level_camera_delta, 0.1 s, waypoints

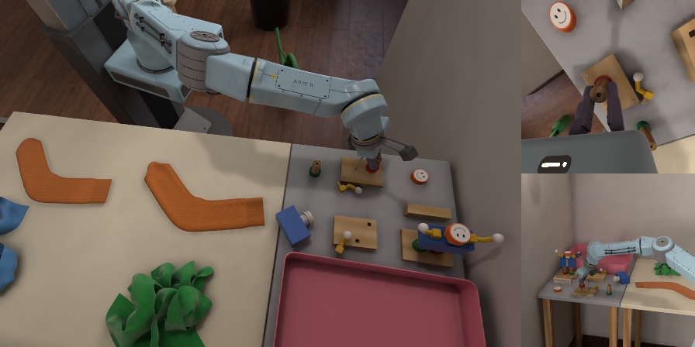R 245 625 328, 37 90 -21, -49 0 -87, 18. Camera 701, -5 90 44, 100 5 0

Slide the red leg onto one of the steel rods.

R500520500499500501482
